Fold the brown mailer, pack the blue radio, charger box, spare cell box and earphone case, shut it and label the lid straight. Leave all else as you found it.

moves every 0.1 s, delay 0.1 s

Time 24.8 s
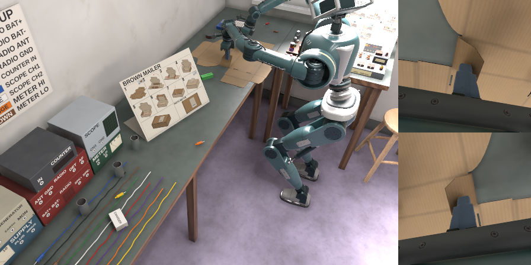C544 R564763725473596506545507589000e646675726 L539762681503600506545493589000e562706607

R495522490495500502500 L505522511505500498500e503511502
R497515495497500502500 L502514506503500499500e501508499
R499503499500500501500 L500503500
R505485508504500498500 L495486491497500502500
R509471518507500496500 L491471482493500504500
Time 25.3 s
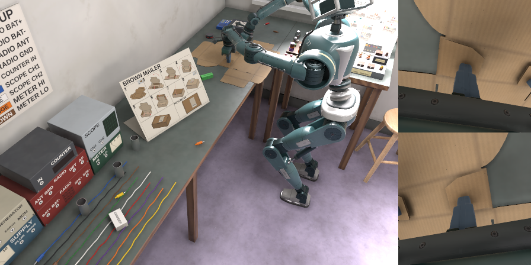C544 R562771720469595500545515588000e643680727 L541770685506599512545486588000e563710608

R514469527509500496500 L487469473491500504500
R519474531508500496500 L484475466492500504500
R523472519504500496500 L490481460495500502500
R528468503501500496500 L501484456498500501500
R535470493498500494500 L512488454e477487448
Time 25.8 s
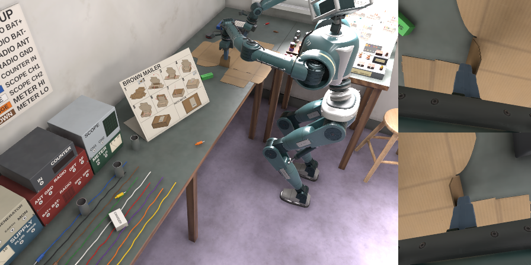C544 R570756732476596511546501589000e652672727 L535757671500600501546499589000e557702599

R541476490496500492500 L519492456e482489451
R545484488495500490500 L527497461
R547489487495500489500 L534502465
R548491486495500489500 L538505468
R548492486495500490500 L539507471
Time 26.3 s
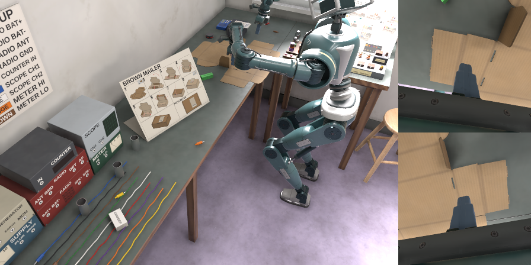C544 R591744727489599506546500589000e668666728 L547753649499600501546500589000e548698574

R548492486496500493500 L540507472
R544492487498500495500 L541508472e499500482
R528495492 L541508472
R510499497 L538507474
L524504483
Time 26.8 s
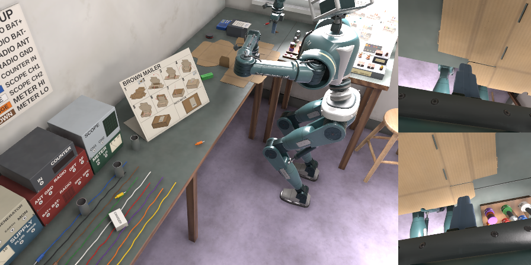C544 R612740720499600500545500589000e686668729 L567757634499600501546500589000e547699562

hold
R500500500 L501501500
hold
hold
hold
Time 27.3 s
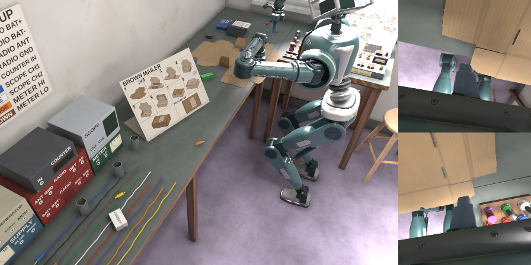C544 R613740720500600500545500589000e685668729 L573758630500600500546500589000e547699560

hold
R501500501500501500500
R503499504500502500500
R505497507500502500500
R508496509501503501500e510499499
R510496511502504501500e513498498
R512495512502504501500e514500498
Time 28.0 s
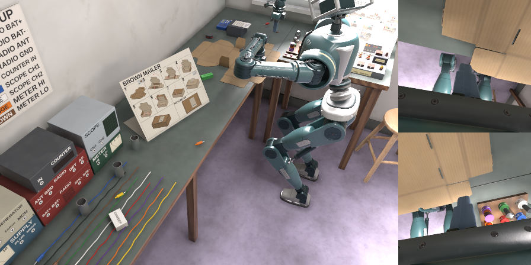C544 R615739722500600501548500588000e688669729 L573758630500600500546500589000e547699560

R514495514501505500500e516504498
R515495515501506500500e518504498
R517495515501506501500e520506497
R518496514500506501500e521507497
R519497513500507501500e521509497
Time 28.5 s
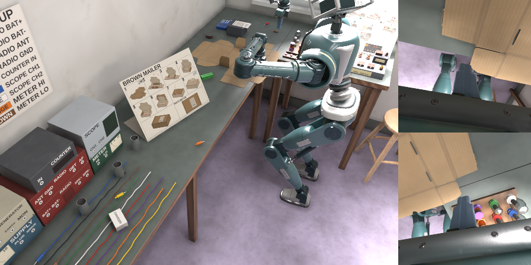C544 R622736730498600503556498583000e698671728 L573758630500600500546500589000e547699560

R519498513499507501500e521512498
R519500511499506501500e520515498
R518502509498505501500e519518499
R516504506498505501500e517519499
R513505504497504501500e514519500
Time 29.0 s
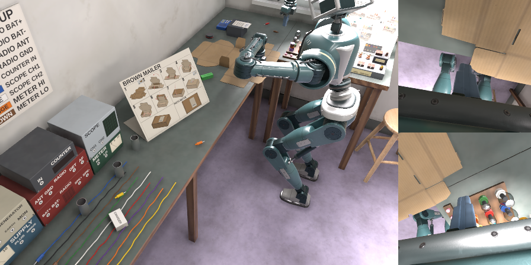C544 R632736736496600501566502575000e711680727 L573758630500600500546500589000e547699560

R511507502497503501500e511521501
R508507500497501501500e509523502
R505508497496500501500e505524503
R502508496496499501500e502524504
R499507495497498500500e497524506
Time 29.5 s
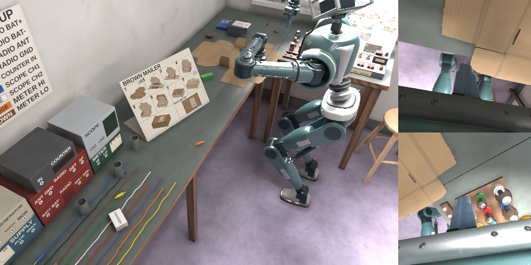C544 R637739736493600495568508573000e715689728 L573758630500600500546500589000e547699560

R496506493498497500500e496521506
R493506492498496500500e493520507
R492504492498495500500e490518508
R491503493499495500500e488515508
R490502493500494499500e487513507
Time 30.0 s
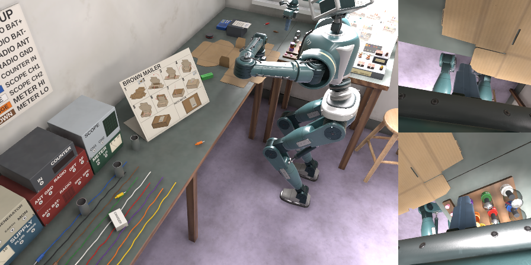C544 R634742733493599490563512576000e712700731 L573758630500600500546500589000e547699560

R490500492501494499500e485511507
R490498493502494499500e485506506 Le501500500
R490498494503494499500
R490497495503495499500
R491497496503495498500
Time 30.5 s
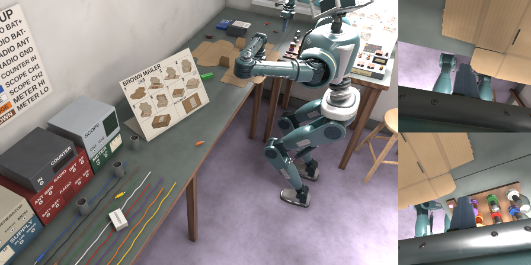C544 R629742729496600492555509583000e704705734 L573758630500600501546500589000e547699560

R493495497503495498500
R494495497503496499500
R495496497503497499500
R496497498502497499500e493495503
R496497499502497499500
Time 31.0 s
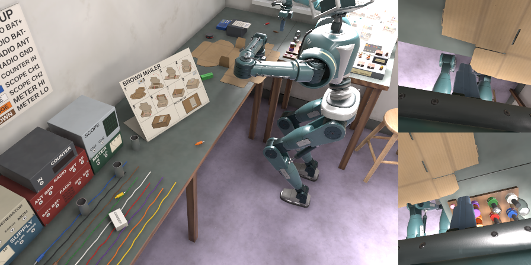C544 R625740727499600498548503587000e697710736 L573758630500600500546500589000e547699560

R498497500
R498499499501499499500
L500500500
hold
Re506489499
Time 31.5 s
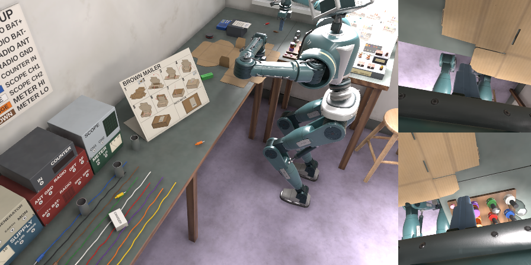C544 R624739727500600500546500589000e694708737 L573758630500600500546500589000e547699560

Re506489499
Re506489499
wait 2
R499515500 L500506501
R499531499 L500512502500501500500
R498539499 L499515502
R498538499500500501500 L499514502500501500500
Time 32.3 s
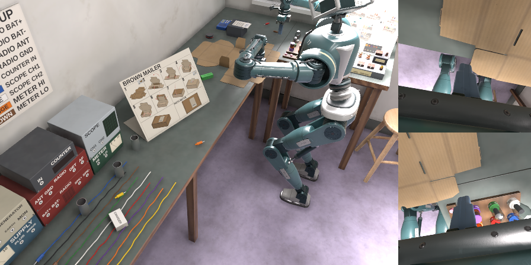C544 R624747727501600500546500589000e696709737 L573761630500600500546500589000e546701561

R498538499 L499514502500501500500
R498538499 L499514502
R498538499 L499514502500501500500
R498536499 L499514502
R498529499 L499515501
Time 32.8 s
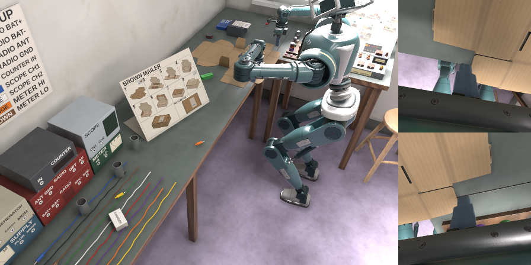C544 R623769726500600500546500589000e697713736 L573769632500600500548500588000e546706562

R498520499 L500514501
R497509495 L503509505
R496504491 L505503509
R496504491 L504501508
R497503493499499500500 L502501504
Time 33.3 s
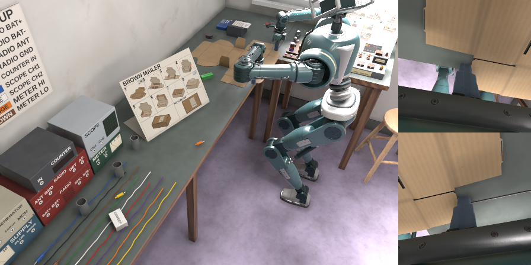C544 R622773725500600501546499589000e696714736 L574773633500600499548501588000e547708564

R497500493 L501497503
R497495493 L501492503
R497490493 L502488504
R497487493 L504487505
R496487493 L504486506
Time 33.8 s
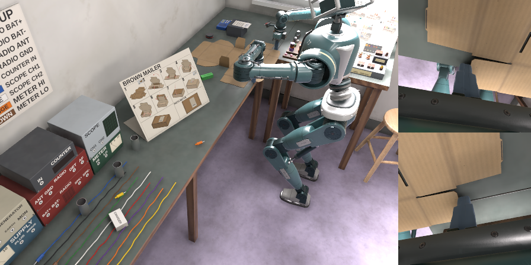C544 R622770724501600502546498589000e695714736 L574769634499600499547501588000e547706565

R496486492 L504485507
R495483489e497500502 L506483510e501488508
R494482486e492499502 L508482512
R491484482e489500503 L510484516
R489489478e485502503 L512489520
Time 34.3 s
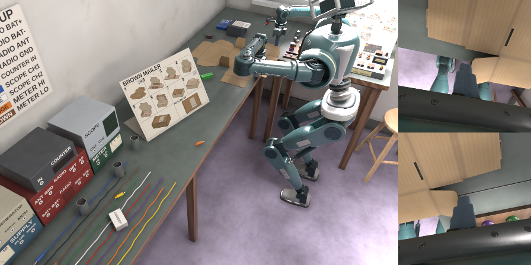C544 R620762721500600502546498589000e693714737 L575761637499600499547501588000e547701568

R487497474498499501500e481508502 L514496523
R486504472 L515502526
R487501475498500501500 L513501524501501499500
R488500475498500501500 L513500523502501499500
R488504476496500502500 L513503523504500498500
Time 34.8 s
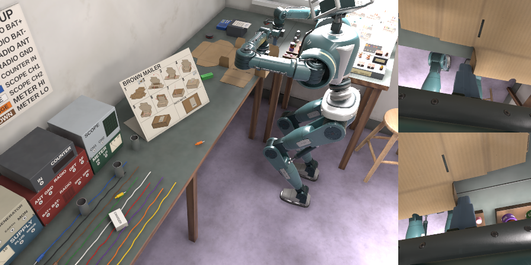C544 R614760709499600499545501589000e683717738 L582759648500600500548500588000e549700580

R488508477495500503500 L513507523505500497500
R489513479495500503500 L512512521506500497500
R491517482495500502500 L510517519506500497500
R493521486495500503500 L507521514505500497500
R494522490495500503500 L505522510505500498500
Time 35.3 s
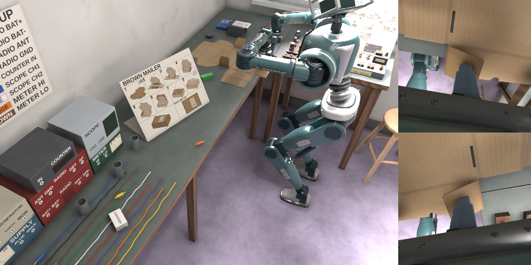C544 R608766698495600491545510589000e677722737 L588765659505599509548490587000e551705587

R497515495 L503515505503500499500
R500503499 L501503500
R504486508503500498500 L496485492497500502500
R509472518507500496500 L490472482493500504500
R514469527508500496500 L485470473491500505500
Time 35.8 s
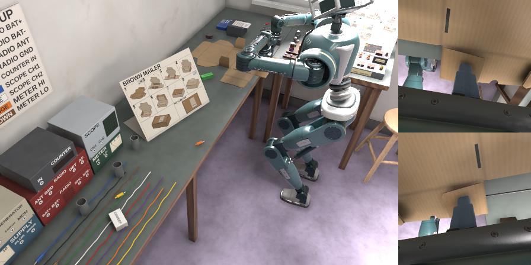C544 R608767698495599491545511589000e678724737 L588766659505599510548489587000e552708588

R518475533508500496500 L481475467492500504500e494478480
R519479540505500497500 L476479462495500502500e492482468
R518480545 L472481460
R514483548 L468484461499500500500
R509486549 L464486466
